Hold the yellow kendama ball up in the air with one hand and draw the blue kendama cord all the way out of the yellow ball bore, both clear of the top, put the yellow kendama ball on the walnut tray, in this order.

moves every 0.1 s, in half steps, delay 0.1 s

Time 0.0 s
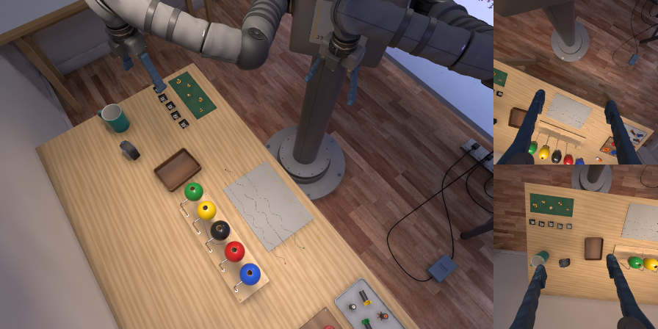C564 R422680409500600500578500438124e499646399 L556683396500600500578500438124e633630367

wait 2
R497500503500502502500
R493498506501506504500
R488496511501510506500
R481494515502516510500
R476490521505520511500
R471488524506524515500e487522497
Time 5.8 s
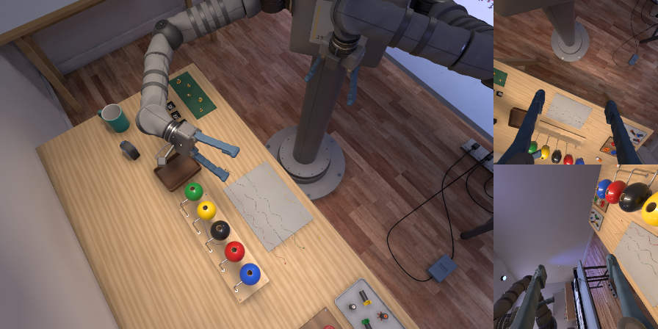C564 R485699343584524452466593488124e432686458 L556683396500600500578500438124e633630367

R439546456446488586500
R438538460453486580500
R439528462457486575500
R442522465462486568500
R446516468468488560500
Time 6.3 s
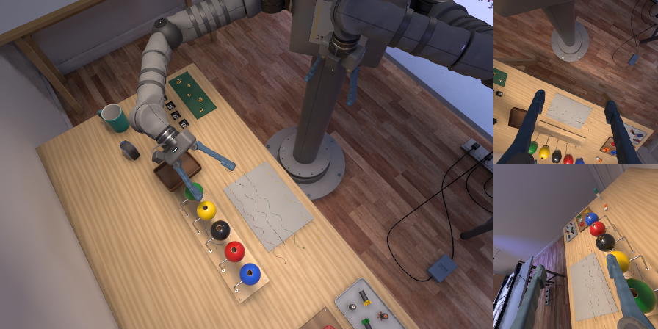C564 R472709334565551443424545453124e432681454 L556683396500600500578500438124e633630367

R452512473472488553500
R457508478477490547500
R463506483481490540500
R469502485485492531500
R479502489491494523500
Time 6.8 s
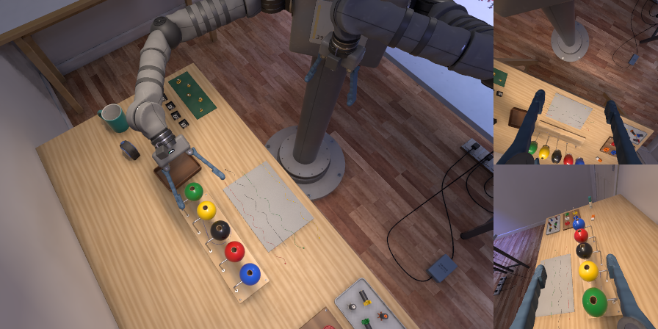C564 R464711329551560438419509442124e433678453 L556683396500600500578500438124e633630367

R486500493493496514500
hold
R496500499
hold
hold
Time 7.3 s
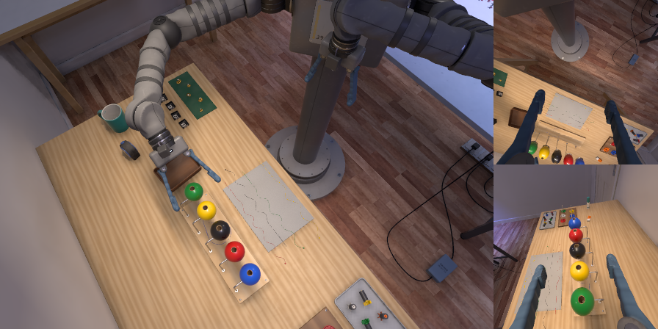C564 R461711328548561437420500440124e433678452 L556683396500600500578500438124e633630367

R499522496500502500464
R499544494500502502461
R503566487
R509578479500500500460
R516582473500500500500
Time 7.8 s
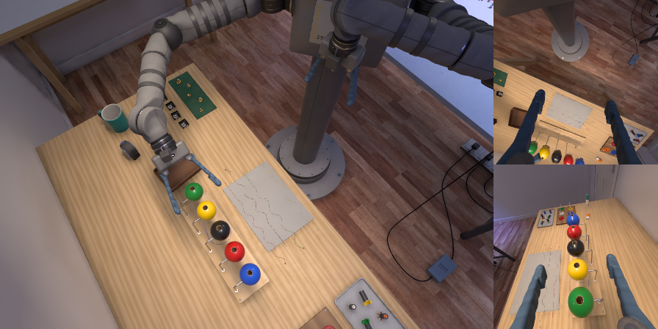C564 R461718327547562437420500440122e433680452 L556683396500600500578500438124e633630367

R521578470500500500467
R520564474
R517550479
R511536485
R508526490
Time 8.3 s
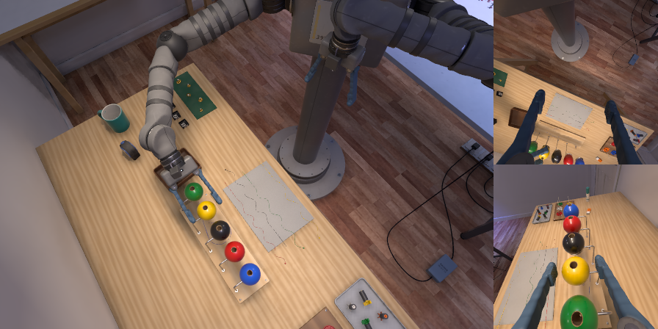C564 R465731322547562437420500440080e436686447 L556683396500600500578500438124e633630367

R504516493
R501508496500502500497
hold
hold
hold
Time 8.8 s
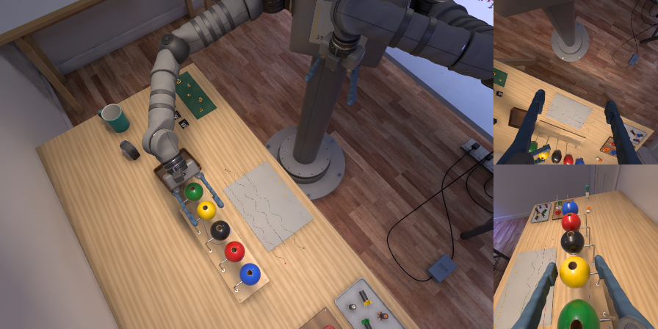C564 R465733321547562437420500441077e438688445 L556683396500600500578500438124e633630367

R500500500500500500463
hold
hold
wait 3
R498484500
R498464500
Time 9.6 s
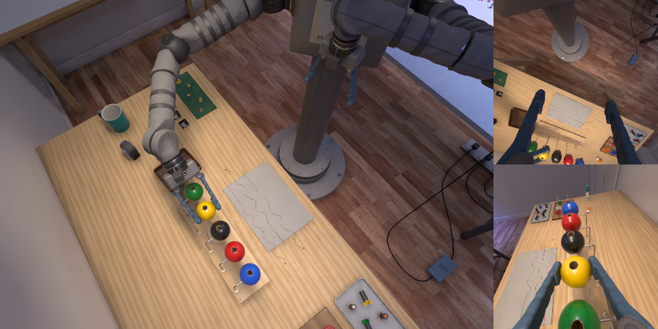C564 R466733321547562437420500440055e438688445 L556683396500600500578500438124e633630367

R500432500
R502406500
R502382500504502491500
R500364500506506482500
R500352500509514471500
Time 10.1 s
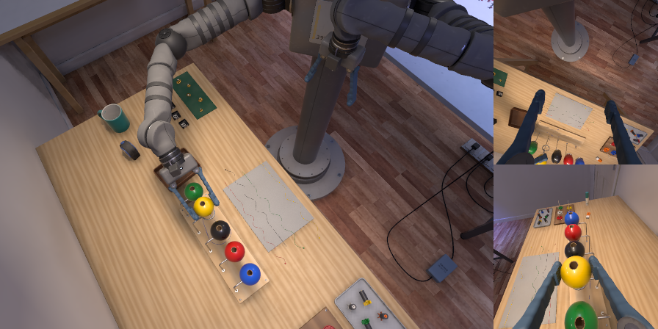C564 R465721321547562437419500441055e436682446 L556683396500600500578500438124e633630367

R502348500511518464500
R502346501514520459500 L497500495507496502500
R504346501515520455500 L495500487514490507494
R502346500517520454500 L491500480526482512500
R502346500519520454500 L487500474533476514490
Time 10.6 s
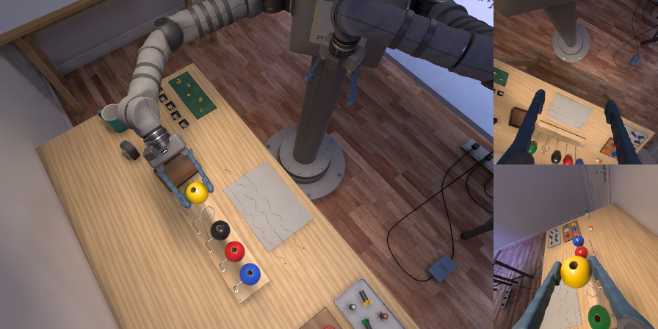C564 R466689321554554435416527452055e436671444 L555683395498600504580504440124e635633366

R502346500521520453500 L486500471537474517500
R502346501521518453500 L485500467539472517486
R502346501521516453500 L485498467539472517500
R504348501521516453500 L483498467539472517496
R502362501522514455500 L483498467540472519500
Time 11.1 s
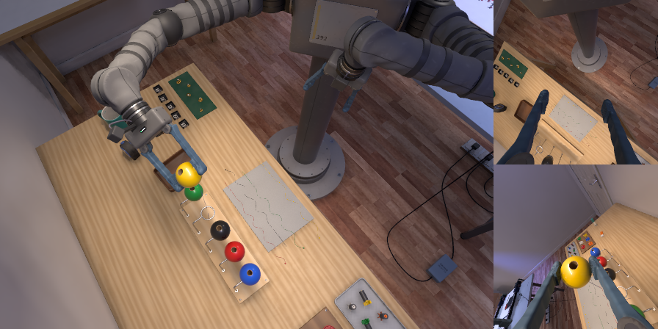C564 R466662321561546435423555467055e438662440 L553683390486596525587524457110e641643363

R504382501523514455500 L483498467540472519496
R507408502523512455500 L485498467540472519500
R509432504525512454500 L483498467540472519496
R514452505525512454500 L483496467540472519500
R518468508525510454500 L483498467539472517496
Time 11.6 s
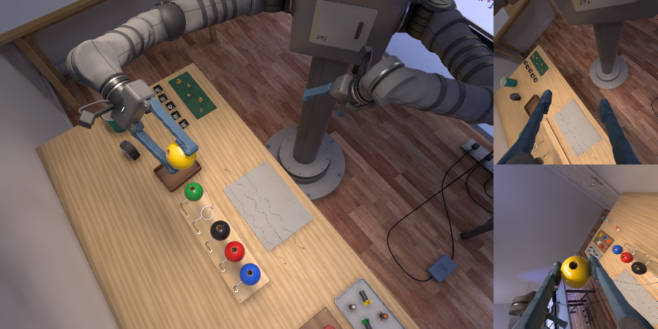C564 R467639321568535436444582486055e443653435 L549682383467582547588544485098e649660361

R521480511525508454500e490512511 L483496465539472517500
R526490514527506454500 L483496465539472517496
R531496517528506456500 L485496465540472519500
R538498519530504455500 L485496465540472519496
R541498523530504455500 L485496465542472518500
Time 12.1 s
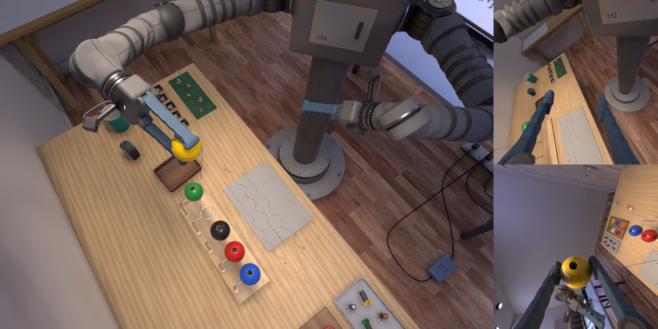C564 R471636323573526437469595503055e441655437 L546682377450565557584554511090e653670361

R545498523530502455500 L482496463542472518495
R550498524530502455500 L484496463542472518500
R552498526530500457500 L484496463540472519497
R555500529530498457500 L484494463540472519500
R557502531532498457500 L484494463540472519496
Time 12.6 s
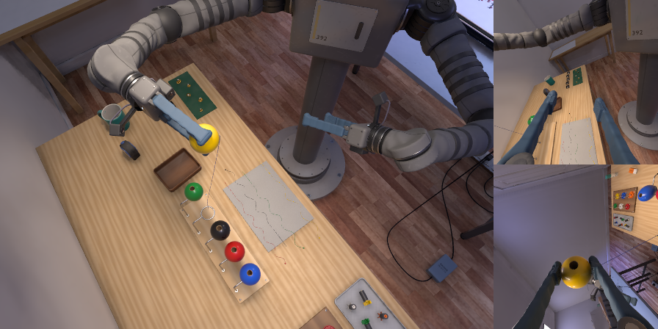C564 R481635328578515440501597525055e437663443 L543681369431539561571555544078e658686364

R559508530533496459500 L484494463540472519500
R559510530533496459500 L484496461539470517495
R557516531533494459500 L484496461539470517500
R556520531535494458500 L484496461540470519497
R553526530535492458500 L486496460542472518500
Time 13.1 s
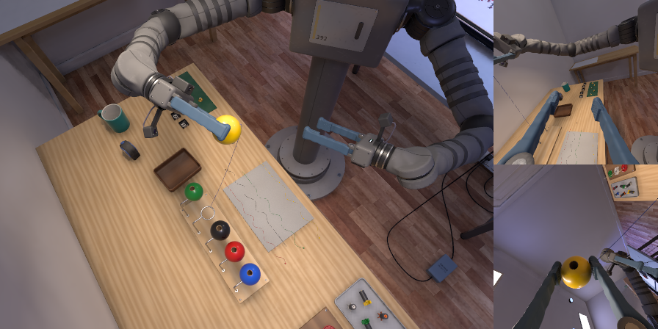C564 R491637333582506443524587544055e435668446 L540680363418518555555548568069e661696368

R550530526535492460500 L486496460542472518496
R547532523535490460500 L486494460540472519500
R543534522536490462500 L486494460540472519495
R538534519536490462500 L485496458540472519500
R534534518536488462500 L487496458540472519496
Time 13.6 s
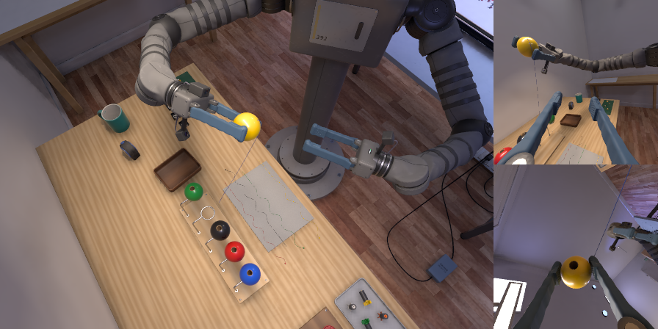C564 R502643339585495448543562565055e433676450 L537679354408492538534531589057e663711375

R529532515536488462500 L487496458540472519500
R524528512536486462500 L488496460540472519497
R519524512536486464500 L482498461539472517500
R515520509536484464500 L473498468537474515497
R510514508537484466500 L455498477526482512500
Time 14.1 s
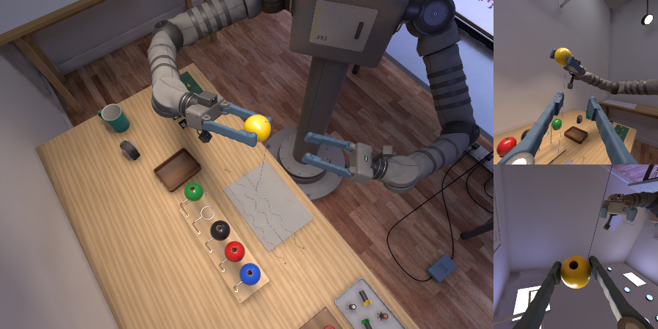C564 R507648341587486453549535580055e434681451 L534678347405475518516511598050e662719380

R507508504535482466500 L439500489
R505504503532484471500 L433500497
R502502501527486475500 L438500501
L459500502
R500500500510496491500 L478500502500498500497
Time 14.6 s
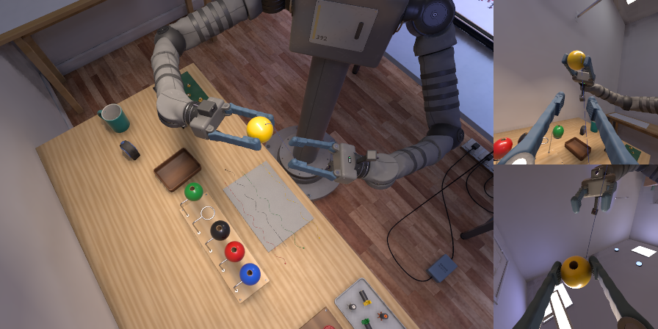C564 R508650342588477458544506589055e435685449 L524678344405469508509500600047e653724381

R500500500
hold
hold
hold
hold
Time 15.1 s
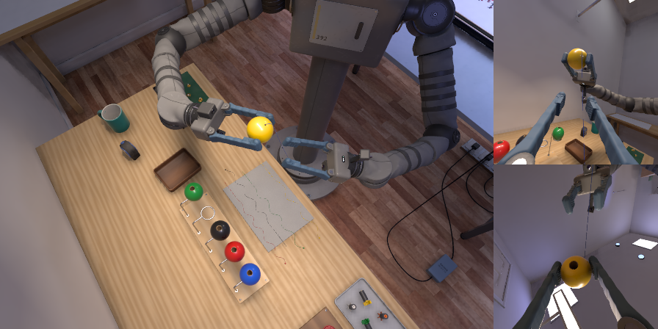C564 R508650342588476458543500590055e435685449 L521678345405469507508500600044e651724380

hold
hold
hold
hold
hold
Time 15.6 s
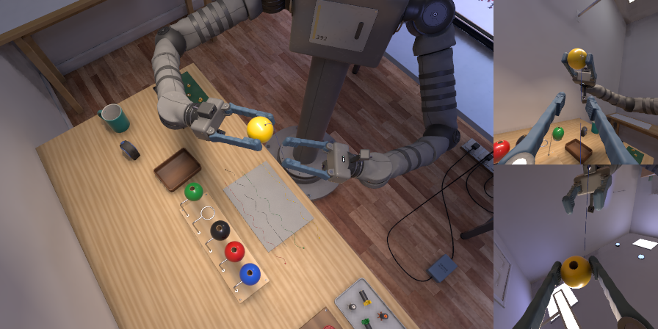C564 R508650342588476458543500590055e435685449 L521678345405469507508500600044e651724380

hold
hold
hold
hold
hold
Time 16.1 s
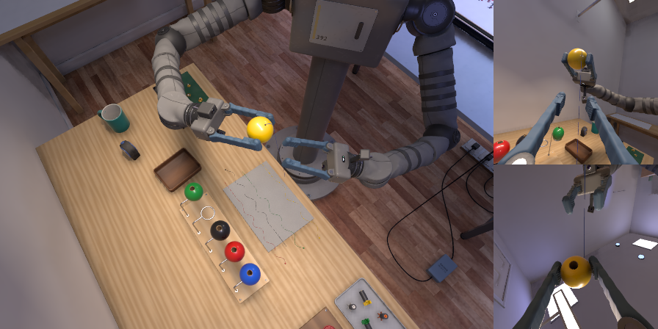C564 R508650342588476458543500590055e435685449 L521678344405469507508500600044e651724380

hold
hold
hold
hold
hold
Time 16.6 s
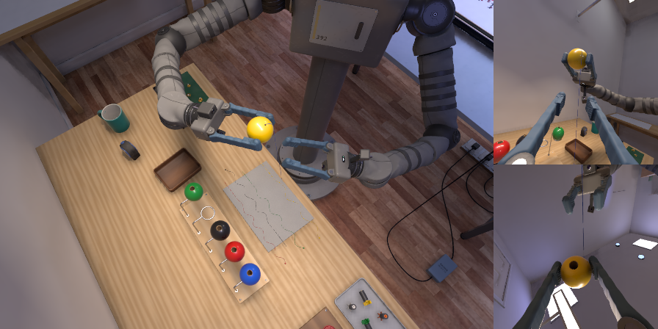C564 R508650342588476458543500590055e435685449 L521678344405469507508500600044e651724380

hold
hold
hold
hold
hold
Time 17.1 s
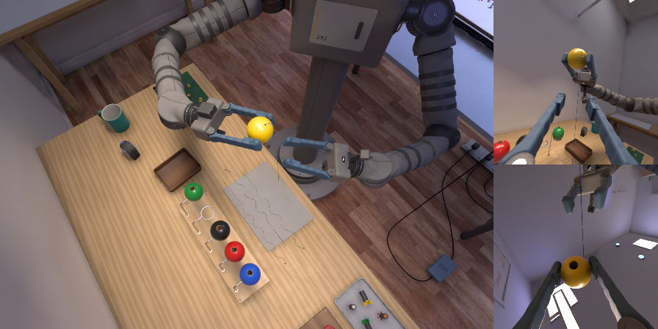C564 R508650342588476458543500590055e435685449 L521678344405469507508500600044e651724380

hold
hold
hold
hold
hold
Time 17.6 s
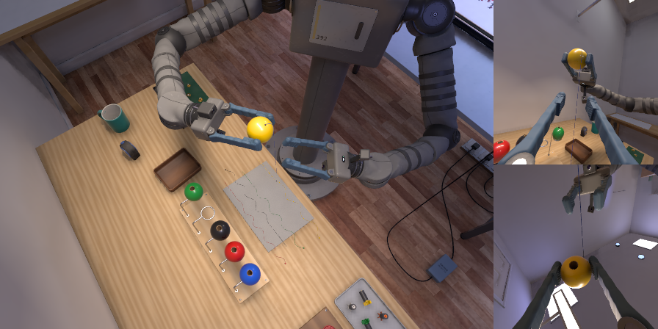C564 R508650342588476458543500590055e435685449 L521678344405469507508500600044e651724380

hold
hold
hold
hold
hold
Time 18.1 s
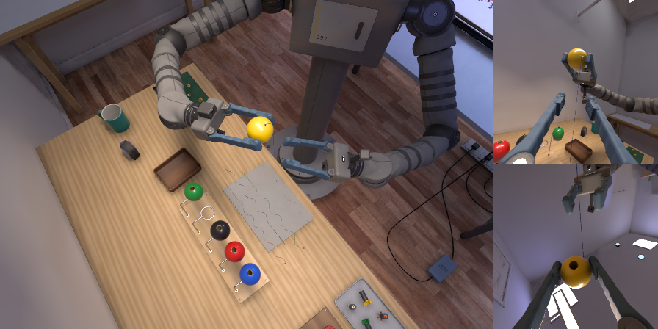C564 R508650342588476458543500590055e435685449 L521678344405469507508500600044e651724380

hold
hold
hold
hold
hold
